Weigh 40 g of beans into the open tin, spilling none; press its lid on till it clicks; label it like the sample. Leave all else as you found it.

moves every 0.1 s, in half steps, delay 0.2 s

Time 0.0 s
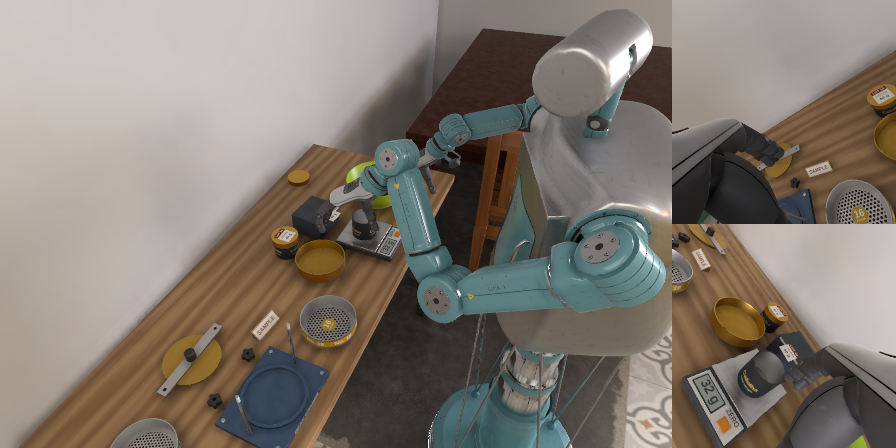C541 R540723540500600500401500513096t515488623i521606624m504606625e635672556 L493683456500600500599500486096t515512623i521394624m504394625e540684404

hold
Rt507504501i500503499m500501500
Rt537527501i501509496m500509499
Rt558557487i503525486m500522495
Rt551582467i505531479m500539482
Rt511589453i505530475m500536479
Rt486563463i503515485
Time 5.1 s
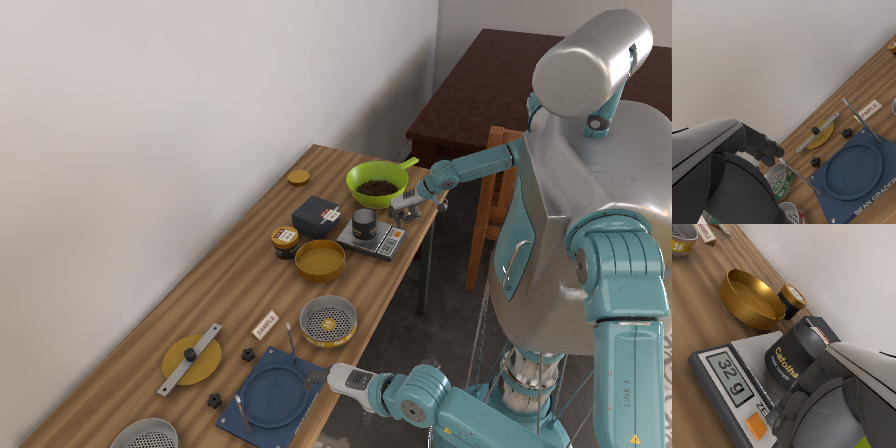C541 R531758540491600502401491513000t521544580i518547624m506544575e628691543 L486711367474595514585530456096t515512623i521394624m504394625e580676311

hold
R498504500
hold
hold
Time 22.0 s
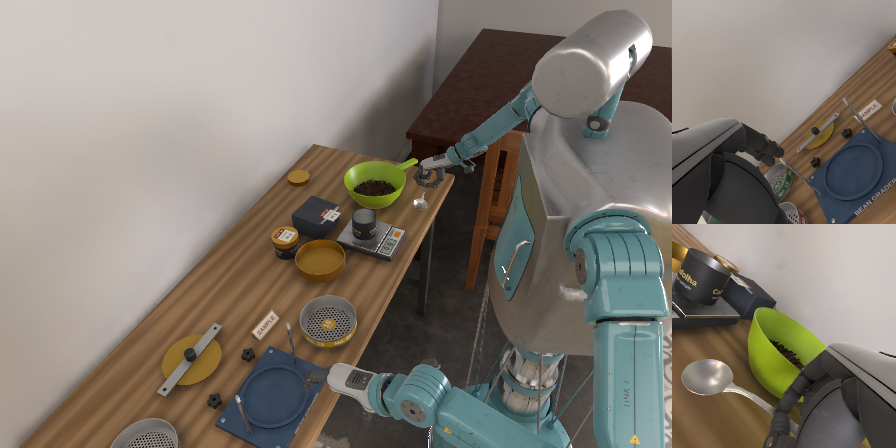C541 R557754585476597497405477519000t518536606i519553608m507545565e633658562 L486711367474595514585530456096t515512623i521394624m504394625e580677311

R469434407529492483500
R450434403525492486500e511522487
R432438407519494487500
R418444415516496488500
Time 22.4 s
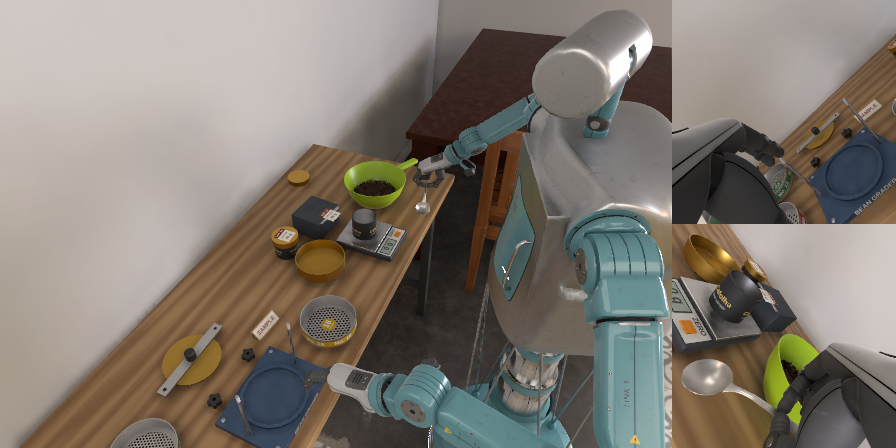C541 R553742568489598515401487510000t518536606i519553608m507545565e642660557 L486711367474595514585530456096t515512623i521394624m504394625e580677311

R415452428514496490500e396500538
R426462448511496493500e404498529
R438468464509498494500e433532504
R440472465507498496500e447572478
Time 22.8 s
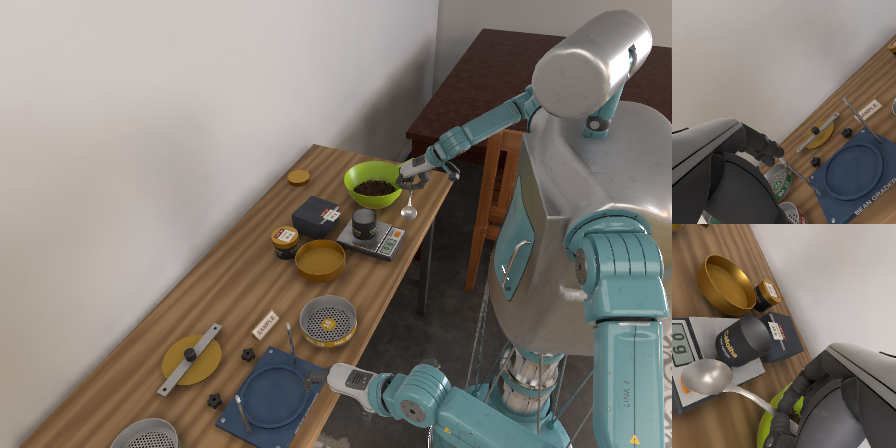C541 R536731552496596527400494505000t518536606i519553608m507545565e624662564 L486711367474595514585530456096t515512623i521394624m504394625e580677311

R428470458507498496500e432586467
R417468454507496494500e411576462
R429470462507496496500
R451478475506498499500
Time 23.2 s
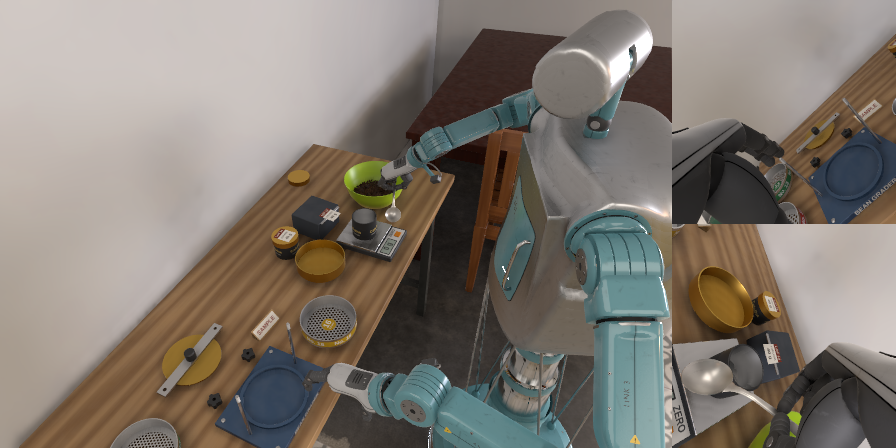C541 R524726545499595532400497504000t518536606i519553608m507545565e615674560 L486711367474595514585530456096t515512623i521394624m504394625e580677311

R477488489
R493496496
hold
R500500500
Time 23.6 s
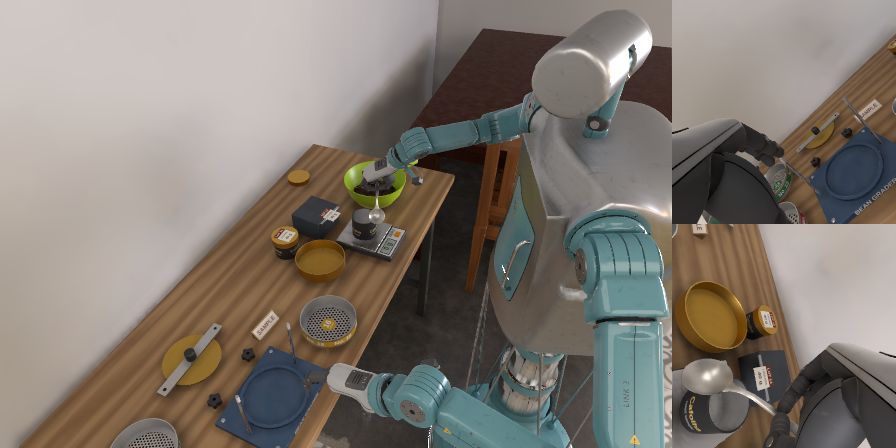C541 R513721540501593536400500503000t518536606i519553608m507545565e602682554 L486711367474595514585530456096t515512623i521394624m504394625e580676311

hold
B501495499
B504484497
B507472494
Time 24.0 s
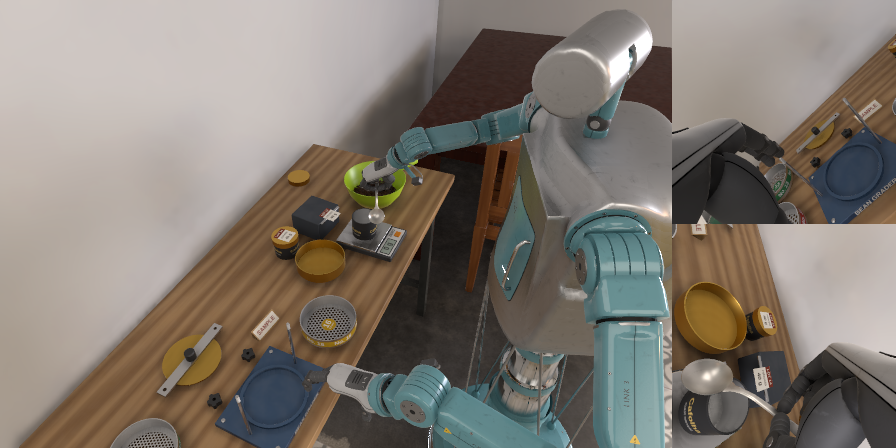C541 R513721540501593536400500503000t518536606i519553608m507545565e602682554 L486711367474595514585530456096t515512623i521394624m504394625e580676311

R498504509500500498500 B510461492
B512452491
B513446490
B514441488
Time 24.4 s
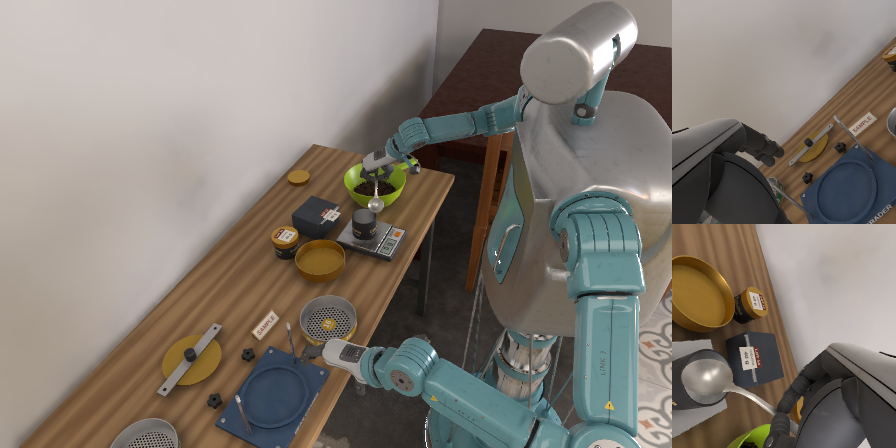C541 R513721559502593536400500505000t518536606i519553608m507545565e602682572 L482711387474595515584530454096t515512623i521394624m504394625e575676329

B514439487
B514439488
B514442489
B513448490
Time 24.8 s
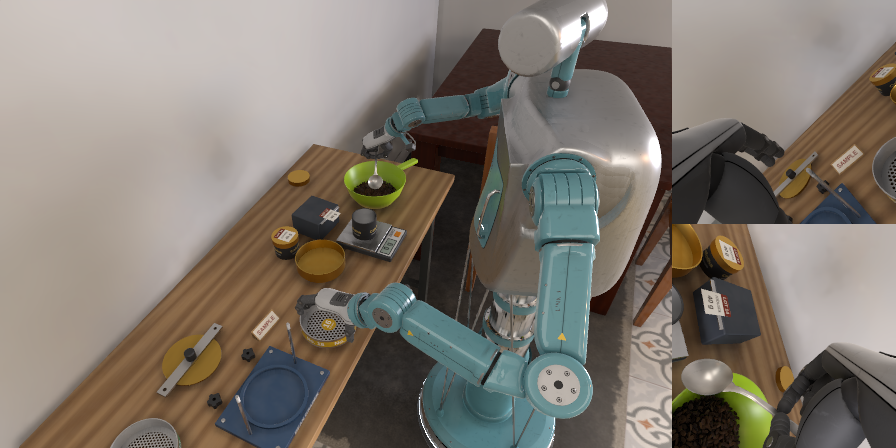C541 R516721590503593535400500509000t518536606i519553608m507545565e605682599 L478711420475595515582530451096t515512623i521394624m504394625e569676358

B511455491
R501498496 B509464492
B506475495
B504486497
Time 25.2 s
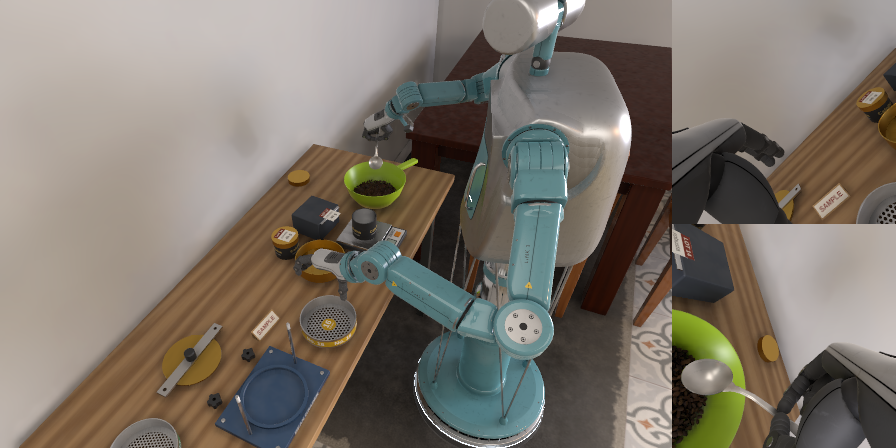C541 R518721614504594535401500512000t518536606i519553608m507545565e608682621 L476711445475596516581530449096t515512623i521394624m504394625e564676380

hold
hold
hold
hold
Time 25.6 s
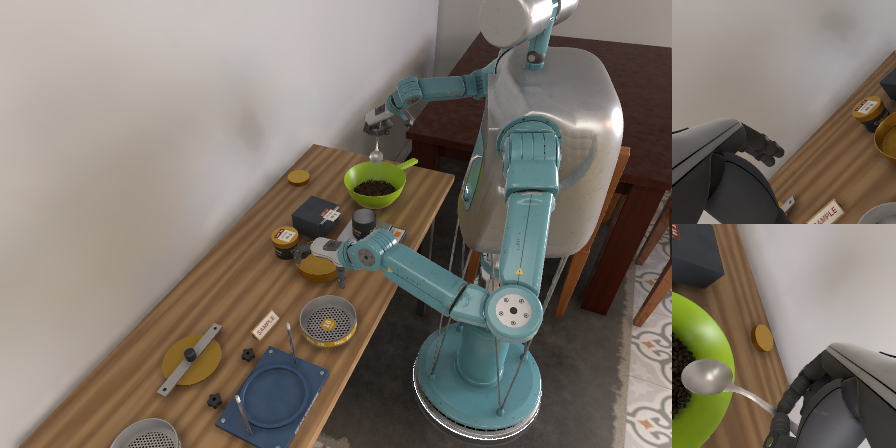C541 R519721618505593535401500512000t518536606i519553608m507545565e608682624 L475711449475595516580530448096t515512623i521394624m504394625e564676384

hold
hold
hold
R499526506518496500500
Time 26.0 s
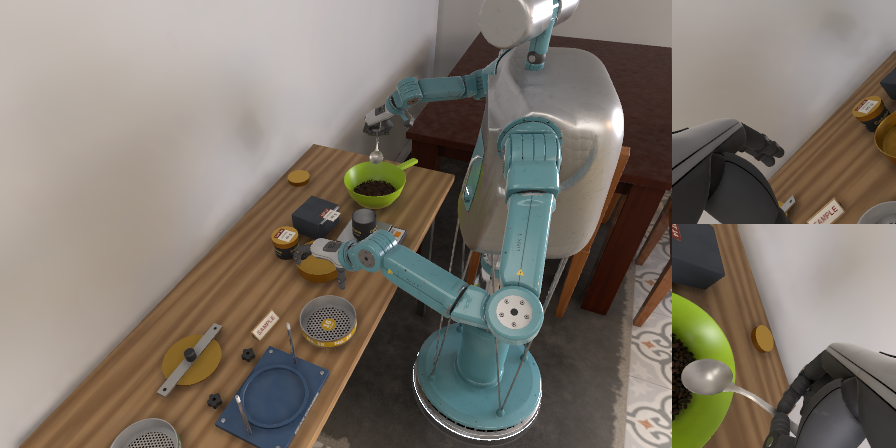C541 R519721618505593535401500512000t518536606i519553608m507545565e608682624 L475711449475595516580530448096t515512623i521394624m504394625e564676384

R497556513539492501500
R498582511553490499500
R499592502556492501500
R497582486545494499500
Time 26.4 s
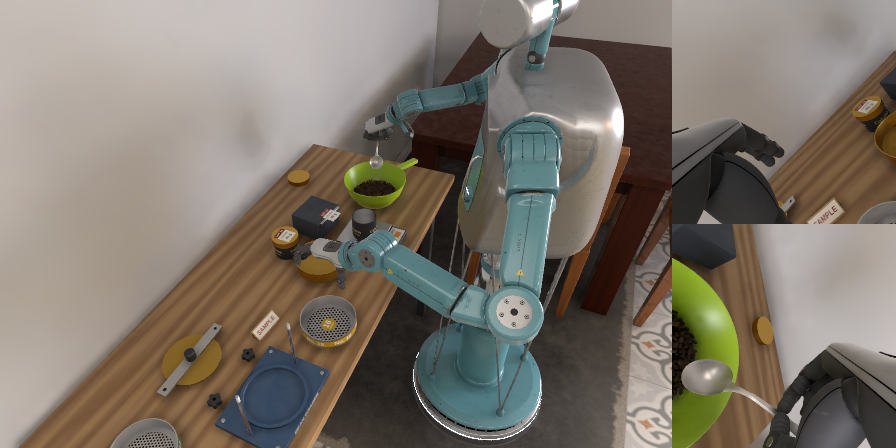C541 R518731621503582557400499508000t518536606i519553608m507545565e608688620 L475711449475595516580530448096t515512623i521394624m504394625e564676384

R496564476531496499500
R497548478516498498500
R499536480504500499500
R496524466488500501500
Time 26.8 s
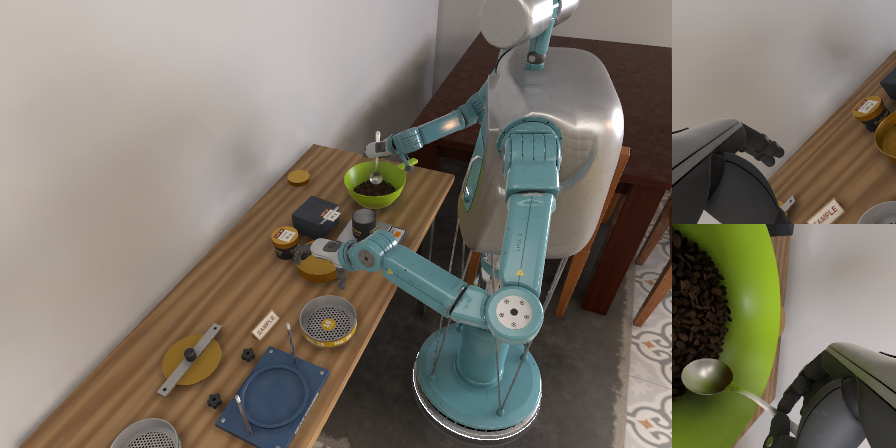C541 R517745618502566575400499504000t518536606i519553608m507545565e606697610 L475711448475595516580530448096t515512623i521394624m504394625e564676384

R494516448476500504500
R493512438472500505500
R494512440470500503500t501502500i501496498e497508488
R496518460460500504500e505496505
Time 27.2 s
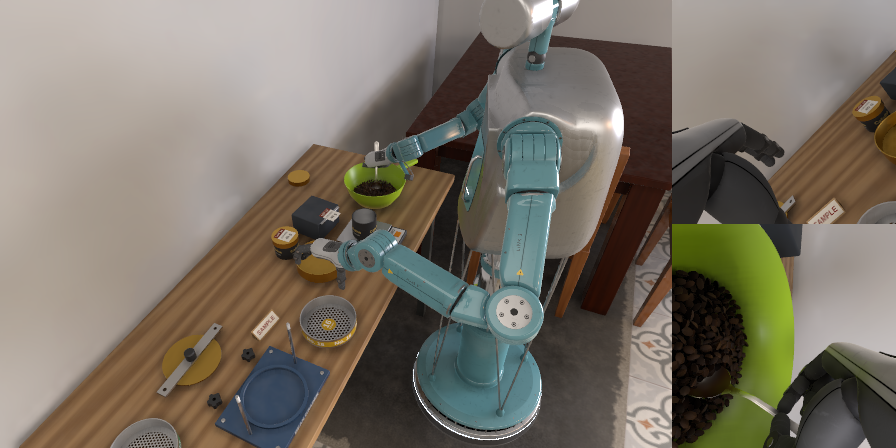C541 R516749608501575566400497505000t517536606i519553608m507545565e605700606 L475711449475595516580530448096t515512623i521394624m504394625e564676384

R498522482450500506500e517486520
R500522502448500506500e525478533
R502516516448500506500
R502506518454500505500
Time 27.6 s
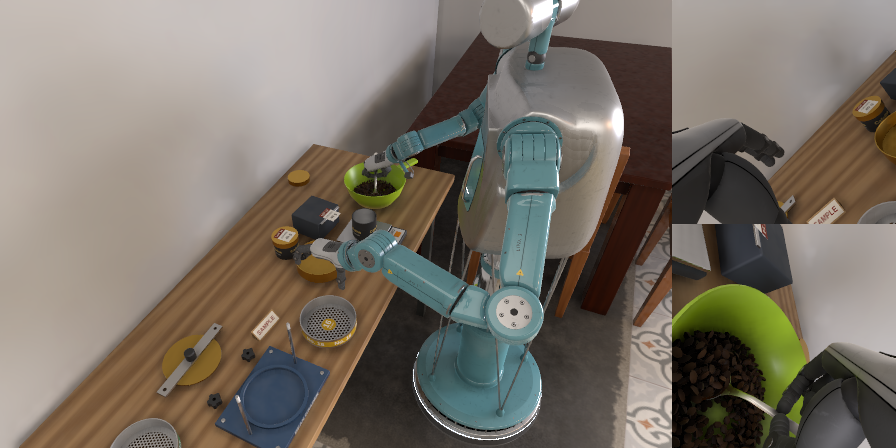C541 R515754602498591542400495506000t518535607i519552608m507545565e607699607 L475711449475595516580530448096t515512623i521394624m504394625e564676384

R502500516460500506500
R500492510466500504500
R500482508470500503500
R500476510470500503500
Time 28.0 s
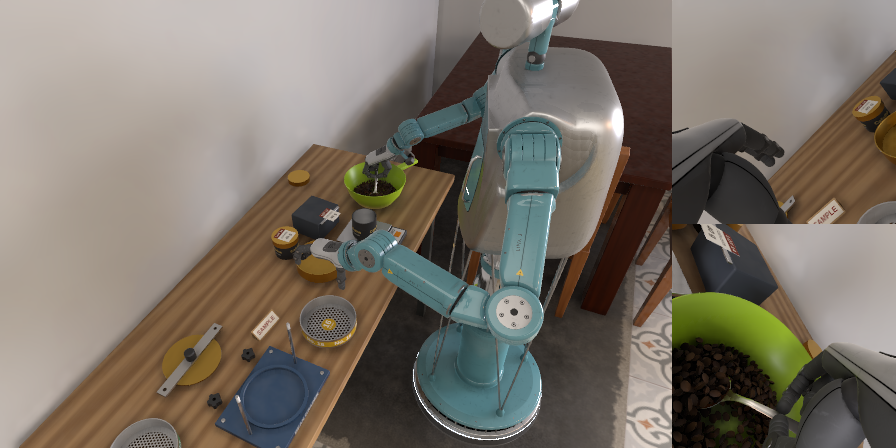C541 R516755604494599511401493508000t518535607i519552608m507545565e611693615 L475711449475595516580530448096t515512623i521394624m504394625e564677384

R503470514468500504500
R503466520466500504500
R504462526468500504500
R504462532470500503500
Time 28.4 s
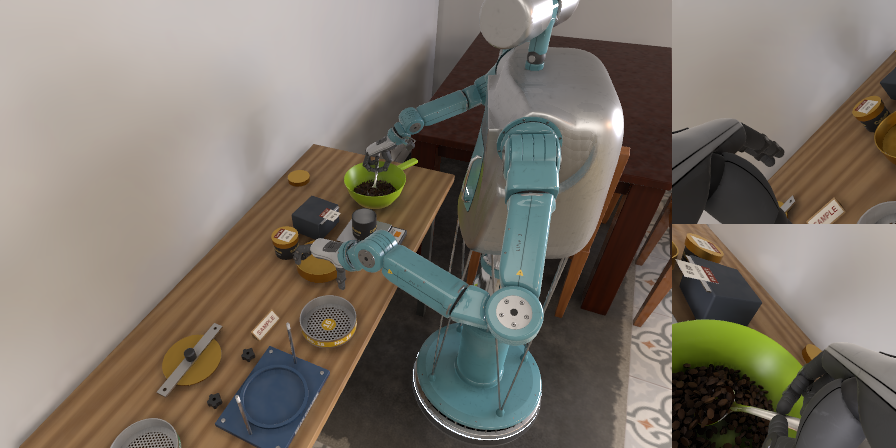C541 R516749606490598485401492510000t518534608i519552608m507545565e613682624 L475711449475595516580530448096t515512623i521394624m504394625e564676384

R504462532474500504500t501505497i500497498
R505472528480500503500
R503482520484500502500
R500490510
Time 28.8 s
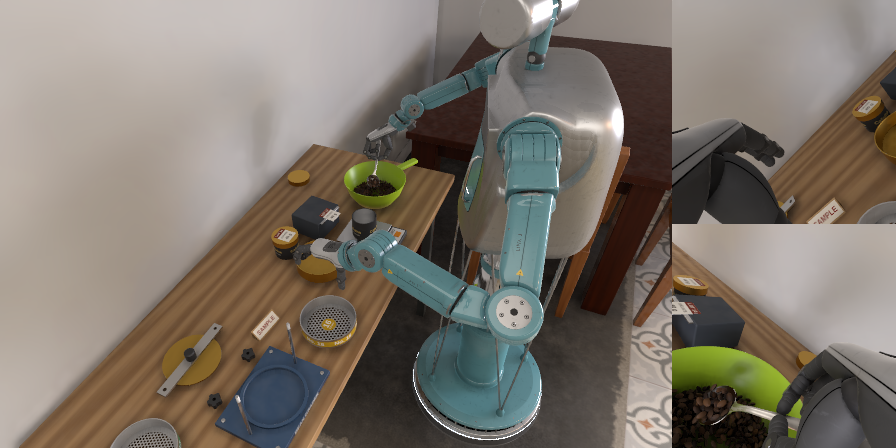C541 R517741612487594467401491511000t518534607i519552608m507545565e613672631 L475711449475595516580530448096t515512623i521394624m504394625e564676384

hold
hold
hold
hold
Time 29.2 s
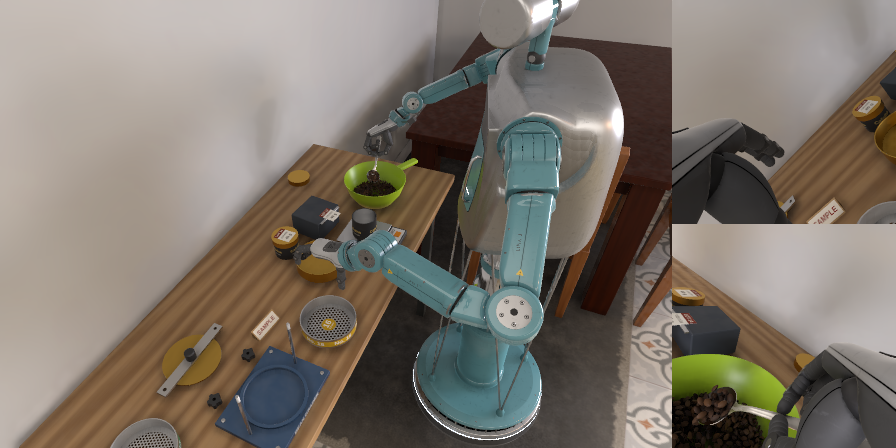C541 R517740613487592464401490512000t518535607i519553608m507545565e613671631 L475711448475595516580530448096t515512623i521394624m504394625e564677384

hold
hold
hold
hold
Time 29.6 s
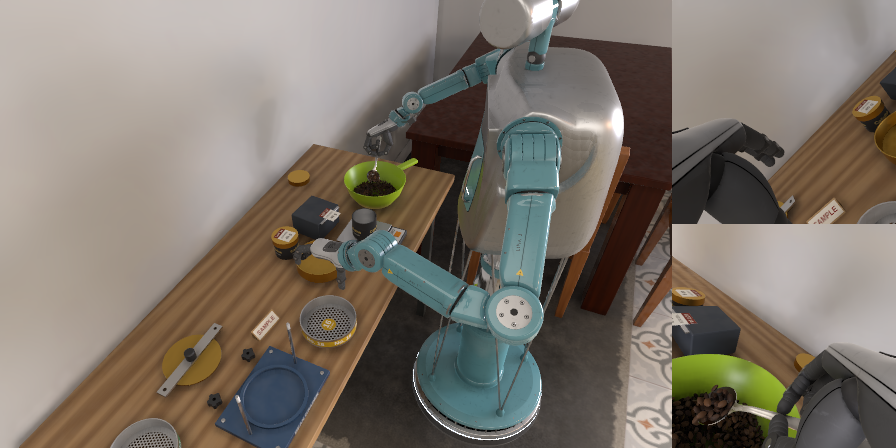C541 R517740613487592464401491512000t518535607i519553608m507545565e613671631 L475711449475595516580530448096t515512623i521394624m504394625e564677384

hold
R500500498
R500500498501502496500
R500502500502502491500
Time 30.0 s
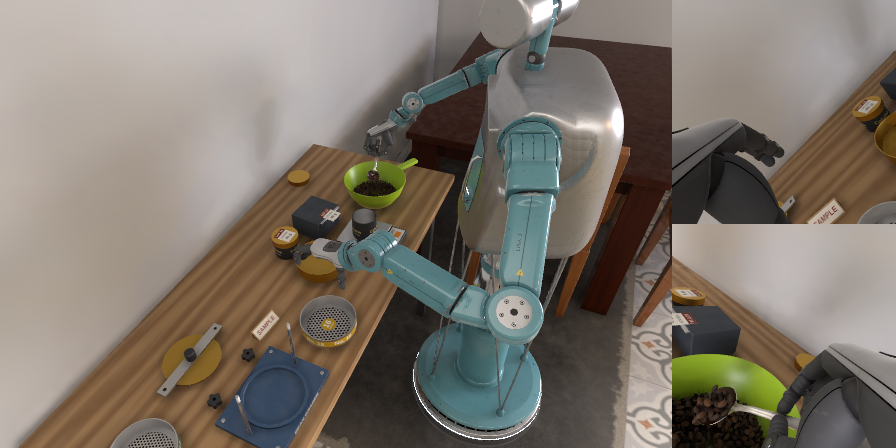C541 R517740613487592464401491512000t518535607i519553608m507545565e613671631 L475711449475595516580530448096t515512623i521394624m504394625e564677384

R500504500503504487500
R500508500504506483500
R498508500505508480500
R496510501507508478500
